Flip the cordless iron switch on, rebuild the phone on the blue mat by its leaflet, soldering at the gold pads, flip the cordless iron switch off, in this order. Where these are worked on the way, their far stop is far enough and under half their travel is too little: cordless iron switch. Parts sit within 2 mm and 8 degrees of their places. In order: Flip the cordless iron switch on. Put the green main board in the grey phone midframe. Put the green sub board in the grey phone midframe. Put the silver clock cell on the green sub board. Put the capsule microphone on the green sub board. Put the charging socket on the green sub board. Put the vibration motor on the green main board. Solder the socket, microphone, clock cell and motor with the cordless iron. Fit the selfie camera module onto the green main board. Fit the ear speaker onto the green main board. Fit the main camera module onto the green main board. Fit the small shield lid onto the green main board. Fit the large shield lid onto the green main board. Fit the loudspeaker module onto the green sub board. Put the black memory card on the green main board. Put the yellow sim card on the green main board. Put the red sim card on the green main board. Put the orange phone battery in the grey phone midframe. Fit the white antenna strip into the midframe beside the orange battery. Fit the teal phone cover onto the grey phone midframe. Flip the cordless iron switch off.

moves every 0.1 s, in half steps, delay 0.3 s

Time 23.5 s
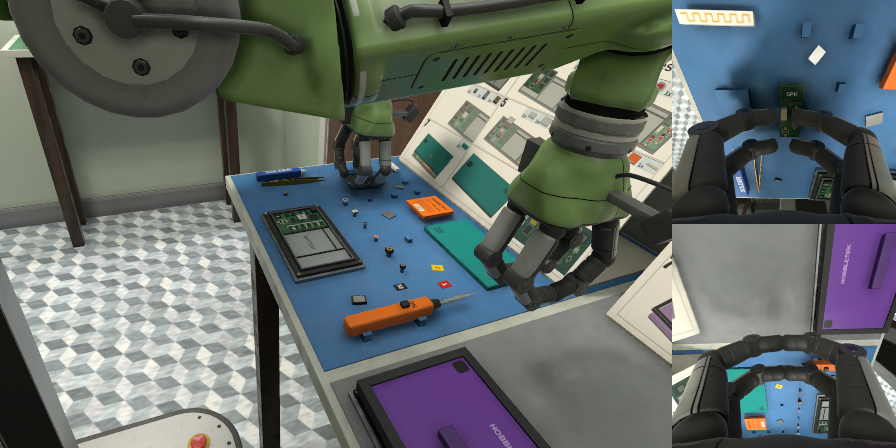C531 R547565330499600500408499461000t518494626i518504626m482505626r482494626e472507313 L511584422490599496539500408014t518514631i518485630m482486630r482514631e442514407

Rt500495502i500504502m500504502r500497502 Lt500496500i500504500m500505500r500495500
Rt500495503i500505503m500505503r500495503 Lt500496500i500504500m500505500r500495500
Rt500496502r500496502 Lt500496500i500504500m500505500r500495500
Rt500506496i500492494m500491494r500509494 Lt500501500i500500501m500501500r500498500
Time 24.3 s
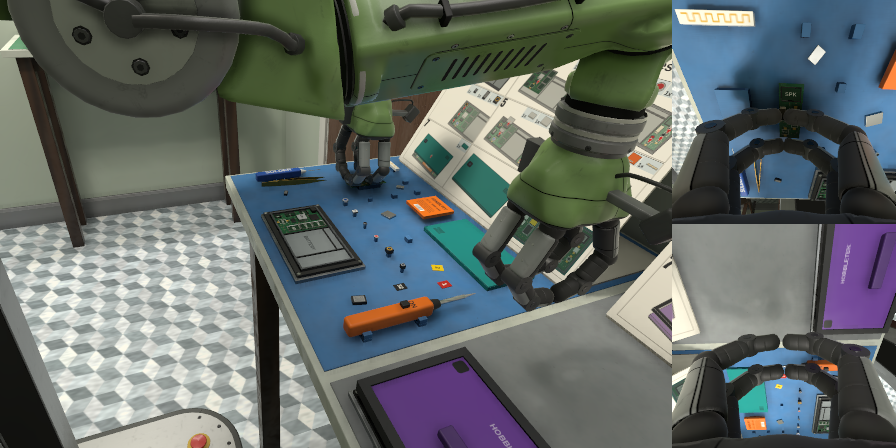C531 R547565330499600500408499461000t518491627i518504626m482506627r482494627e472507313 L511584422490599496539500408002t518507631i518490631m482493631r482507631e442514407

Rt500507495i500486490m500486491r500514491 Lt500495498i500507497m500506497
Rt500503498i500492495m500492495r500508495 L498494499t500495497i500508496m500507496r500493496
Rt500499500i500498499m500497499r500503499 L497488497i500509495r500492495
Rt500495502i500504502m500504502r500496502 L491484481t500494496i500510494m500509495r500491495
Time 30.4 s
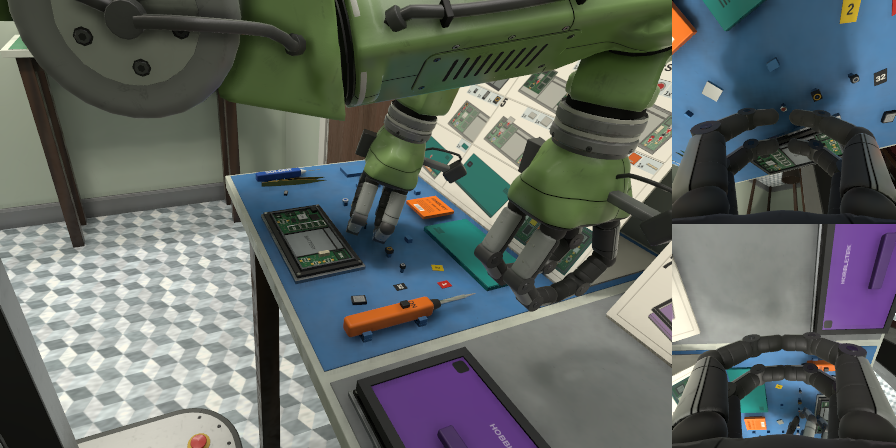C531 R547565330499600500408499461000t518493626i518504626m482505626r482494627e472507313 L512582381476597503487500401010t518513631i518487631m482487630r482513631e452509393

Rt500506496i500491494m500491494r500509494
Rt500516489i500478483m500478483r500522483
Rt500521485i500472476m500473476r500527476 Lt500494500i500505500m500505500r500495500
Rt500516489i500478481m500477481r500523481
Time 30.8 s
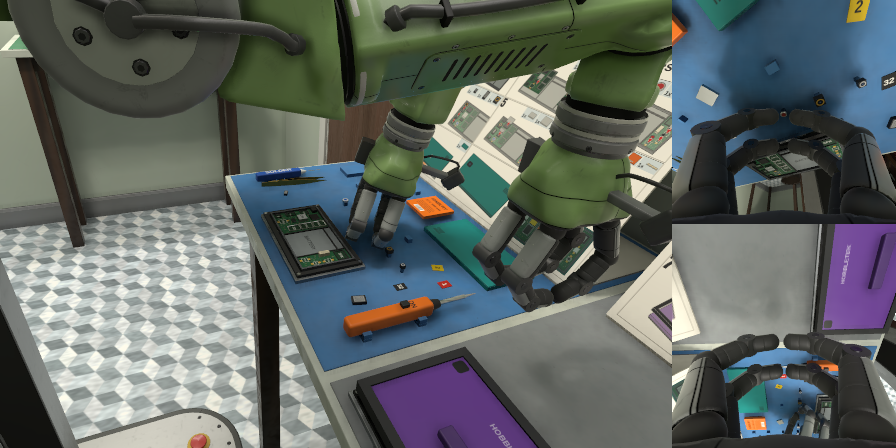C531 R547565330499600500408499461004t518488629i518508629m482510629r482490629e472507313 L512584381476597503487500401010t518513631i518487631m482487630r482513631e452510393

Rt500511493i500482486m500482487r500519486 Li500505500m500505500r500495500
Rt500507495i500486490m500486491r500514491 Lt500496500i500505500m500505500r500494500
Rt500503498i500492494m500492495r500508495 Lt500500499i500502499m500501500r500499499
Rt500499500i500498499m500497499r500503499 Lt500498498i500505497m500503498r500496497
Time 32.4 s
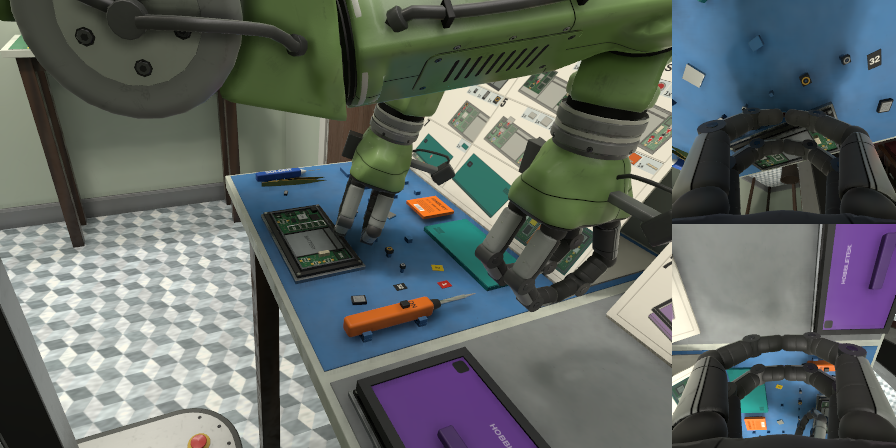C531 R547565330499600500408499461000t518493626i518504626m482505626r482494626e472507313 L507581378476597503487500401001t518508631i518491631m482494629r482506630e446511393

Rt500495503i500506503m500505503r500495503 L463508476
Ri500505503m500504502r500496502 L482510490
Rt500506496i500492495m500491495r500509494
Rt500516489i500478483m500478484r500522483
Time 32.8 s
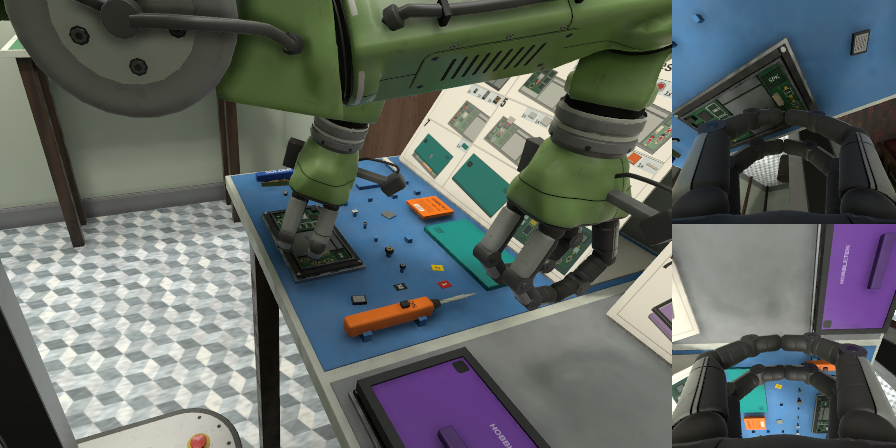C531 R547565330499600500408499461000t518491627i518504627m482506627r482493627e472507313 L489581366477597504487501401001t518508631i518491631m482494629r482506630e433513393

Rt500521484i500472475m500473476r500527476
Rt500516489i500478481m500476480r500524480
Rt500511493i500482486m500482486r500519486 L498500499
Rt500507495i500486490m500486491r500514491 L498502499
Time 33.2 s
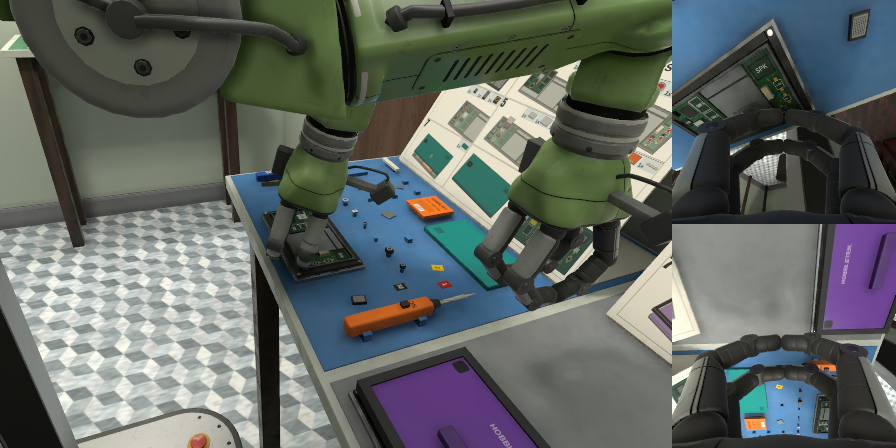C531 R547565330499600500408499461000t518492626i518504626m482506627r482494627e472507313 L488582364476597503487500401001t518508631i518491631m482494629r482506630e432514393

Rt500503497i500492494m500492495r500508495 L498504501
Rt500499500i500498498m500498499r500503499 L498504501
Rt500495502i500504502m500504502r500496502 L498504501
Rt500495503i500506503m500505502r500495503 L498504499
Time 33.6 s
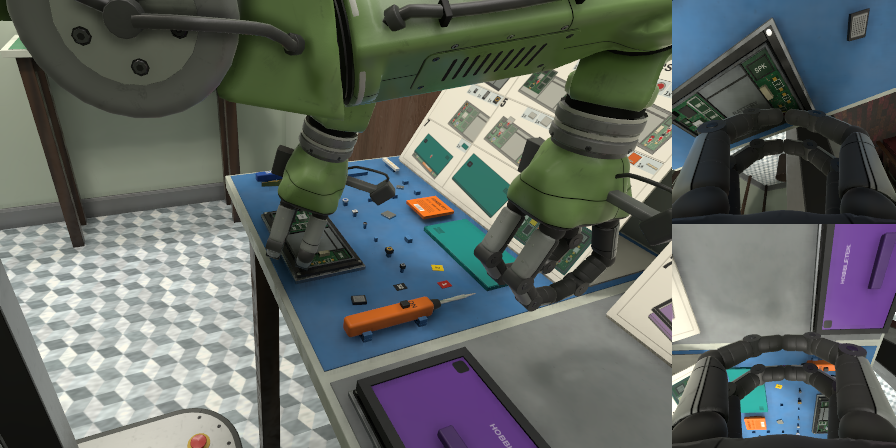C531 R547565330499600500408499461000t518494627i518504627m482505626r482494626e472507313 L487582364476597503487500401001t518508631i518491631m482494629r482506630e432514393

Ri500505503 Lt500498499i500504498m500502499r500498499
Rt500506497i500491495m500491495r500509495 Lt500499500i500501500m500501500r500499500
Rt500516489i500478483m500478484r500522483 L498500501t500501500i500499500m500499500r500501500
Rt500521484i500472475m500472476r500527475 Lt500502500i500498500m500498500r500502500
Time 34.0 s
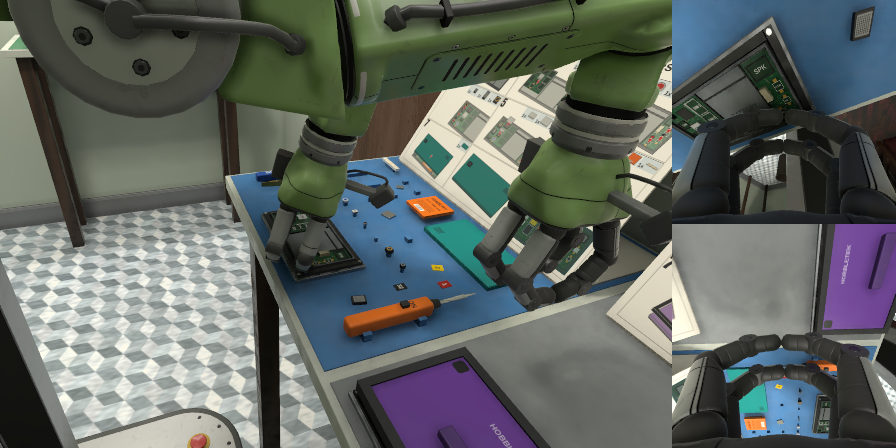C531 R547565330499600500408499461001t518489628i518507628m482508628r482492628e472507313 L487583364476597503487500401001t518508631i518491631m482494629r482506630e432514393

Rt500516489i500478481m500477481r500523481 Lt500503500i500498500
Rt500511492i500482486m500482486r500519486
Rt500507495i500486490m500487491r500514490
Rt500503497i500492494m500492495r500509494
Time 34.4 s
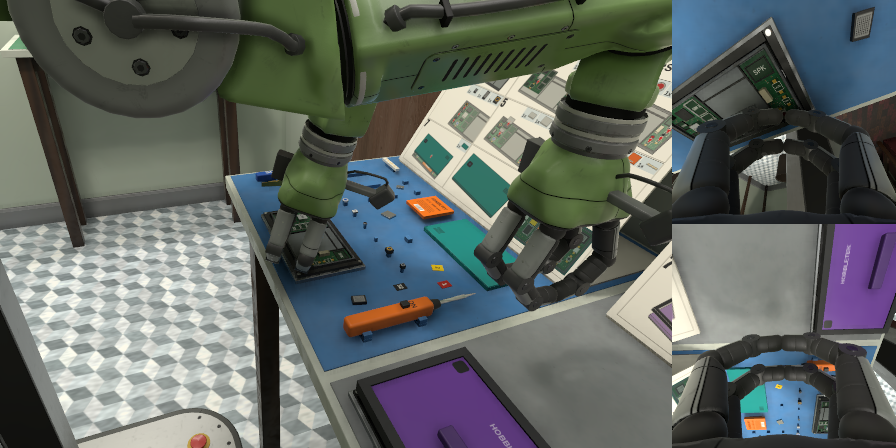C531 R547565330499600500408499461000t518493626i518504626m482505626r482494626e472507313 L487583364476597503487500401002t518509631i518491631m482492630r482507630e432514393

Rt500499500i500498498m500498499r500503498
Rt500495502i500504502m500504502r500497502 Li500498501
Rt500495503i500506503m500505503r500495503 Lt500501501i500498501
Ri500505503r500496502 L499496502i500498500
Rt500506496i500491494m500491494r500509494 L501490504
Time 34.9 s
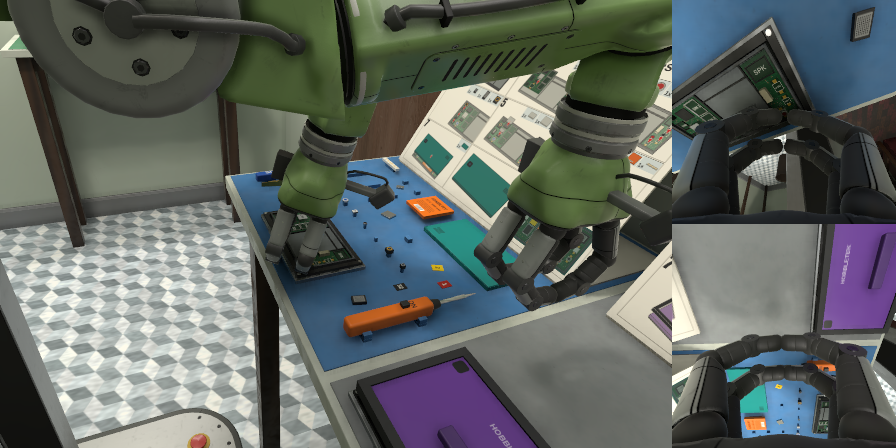C531 R547565330499600500408499461000t518492627i518504626m482506626r482494627e472507313 L487583364476597503487500401005t518510631i518490631m482492630r482508630e432514393

Rt500516489i500478483m500478483r500522483 L511484512499500496500t500502500i500498500m500497500r500504500
Rt500520484i500472475m500473476r500527476 L530486526498500487500i500499500
Rt500515489i500478481m500477481r500523481 L548492542498500479500t500501499m500497500
Rt500511492i500482486m500482486r500518486 L562496556496500472500m500498501
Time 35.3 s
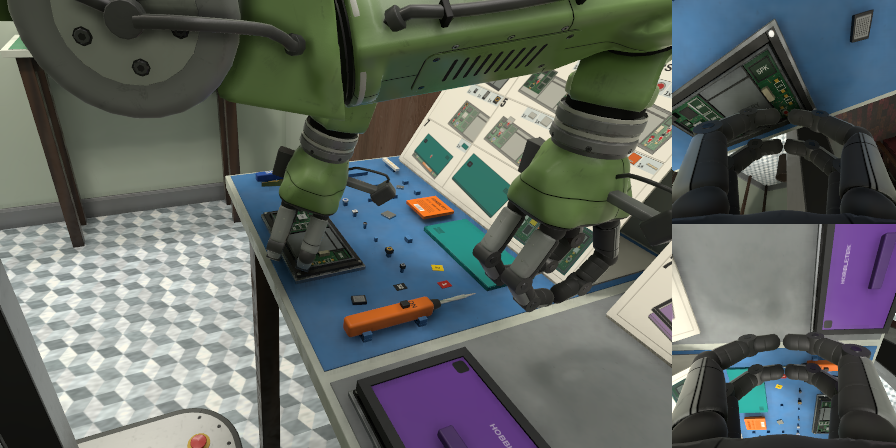C531 R547565330499600500408499461000t518491627i518504626m482506627r482494627e472507313 L488582365476597503488500401008t518511631i518488631m482492630r482508630e432514393

Rt500507495i500487490m500486491r500514491 L572496565495500467500
Rt500503498i500492495m500492495r500508495 L577498569496500465500
Rt500499501i500498499m500497499r500503499 L573498564498500466500
Rt500495503i500504502m500504502r500496502 L559500553498500470500
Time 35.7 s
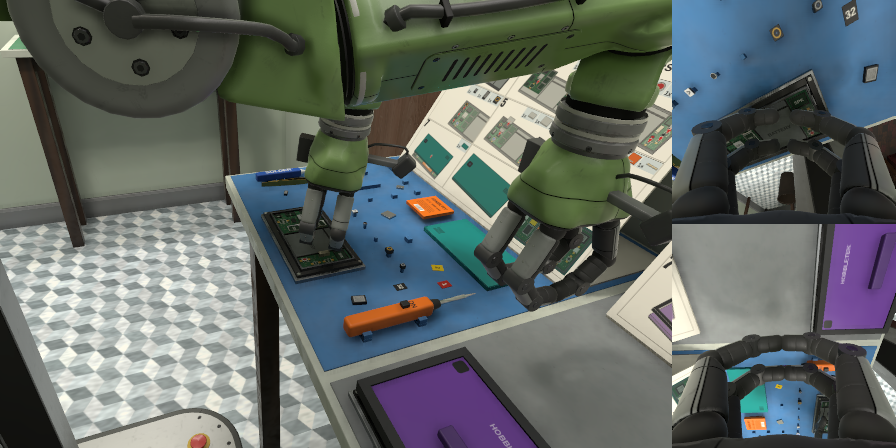C531 R547565330499600500408499461000t518493626i518504626m482505626r482494626e472507313 L500581374492600500488499401010t518513631i518487631m482488630r482512630e431515395

Rt500495503i500506503m500505503r500495503 L543502538499500477500
Rr500496502 L525506522500500485500
Rt500507496i500492495m500491495r500509494 L510508509
Rt500516489i500478483m500478483r500522483 L503504503
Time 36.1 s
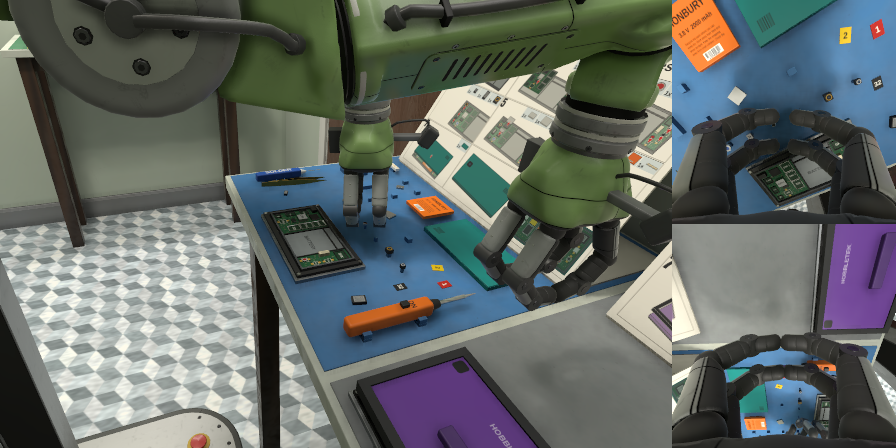C531 R547565330499600500408499461000t518491628i518504627m482506627r482493627e472507313 L513581385511599498487499401010t518513630i518487631m482488631r482512630e430517398

Rt500521484i500472475m500473476r500527476
Rt500515489i500477481m500477481r500523481
Rt500511493i500482486m500481486r500518487
Rt500507495i500486490m500486491r500514491 L496502499
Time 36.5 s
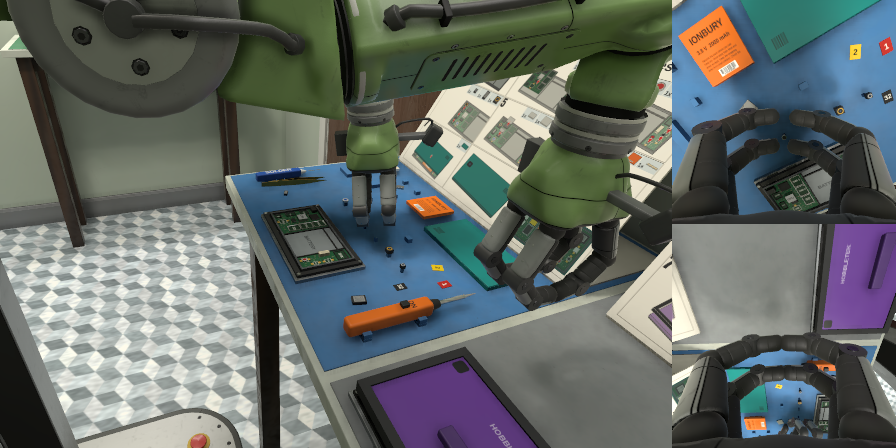C531 R547565330499600500408499461000t518493626i518504626m482506626r482494626e472507313 L517582388517599498487500401010t518513630i518487631m482488631r482512630e430517399

Rt500503497i500492494m500492494r500508495 L496510499
Rt500499500i500498498m500497498r500503499 L496514499
Rt500495502i500504502m500503502r500496502 L498510499
Rt500495503i500506503m500505503r500495503
Rm500504502
Rt500507496i500492494m500491494r500509494 L498500499t500497500i500503499m500502500r500498500
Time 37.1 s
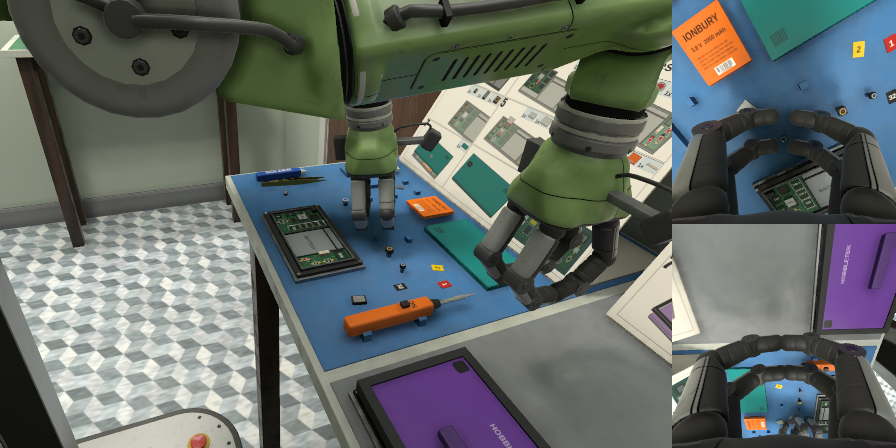C531 R547565330499600500408499461000t518492627i518504626m482506627r482495626e472507313 L517584388517599498487500401010t518513630i518487631m482488631r482512630e430518399

Rt500516489i500478483m500478483r500522483 Lt500495500i500506499m500505500r500496500
Rt500521484i500472475m500473476r500527476 Lt500495500r500496500
Rt500515489i500477481m500477481r500523481 Lt500496500i500505500m500505500r500495500
Rt500511493i500482486m500481486r500518487 Lt500496500i500504500m500504500r500495500
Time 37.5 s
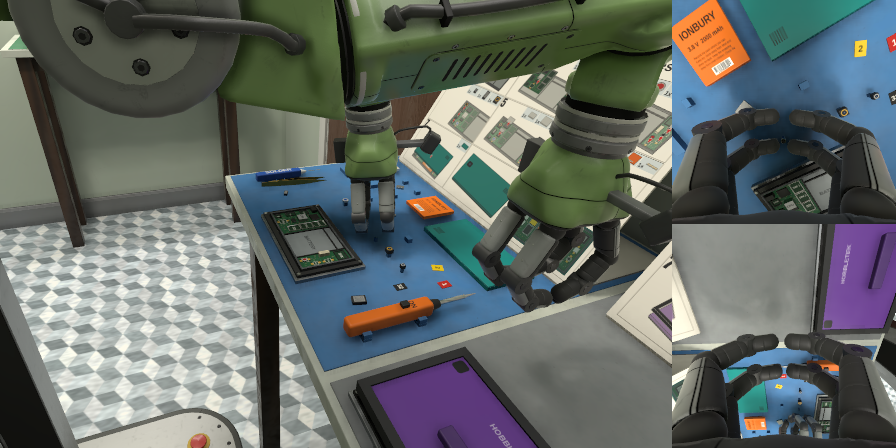C531 R547565330499600500408499461002t518489628i518507628m482508628r482492628e472507313 L517585388517599498487500401009t518512630i518488631m482488631r482512630e430518399

Rt500507495i500487490m500486491r500513491 Lt500501499i500501499m500502498r500499499
Rt500503498i500492495m500491495r500508496 Lt500500499i500502498m500504497r500497498
Rt500499500i500498498m500497498r500502499
Rt500495502i500504502m500503502r500496502 L499500502t500498499i500504498m500505497r500495497
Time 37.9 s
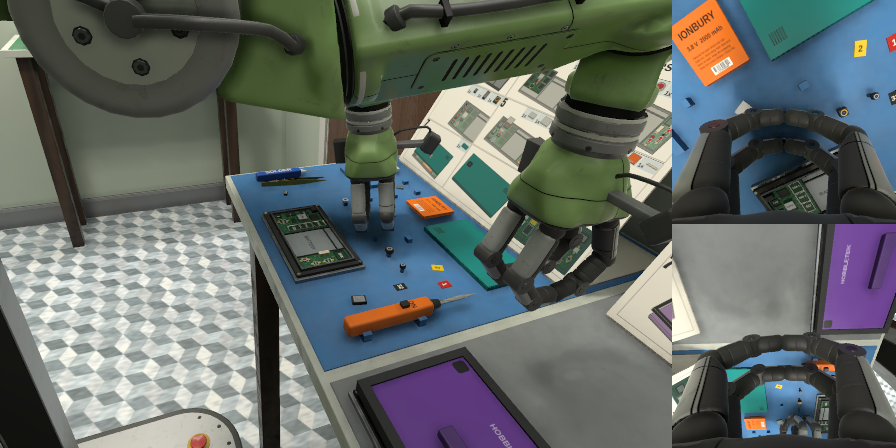C531 R547565330499600500408499461000t518493626i518504626m482506626r482494626e472507313 L517584388517598498487500401000t518507631i518493631m482492632r482508631e430518399

Rt500495503i500506503m500505503r500495503 Li500504498
Rm500504502r500496502 Lt500499499i500501499m500503498r500497498
Rt500507496i500492494m500491494r500509494
Rt500516489i500478483m500478483r500522484
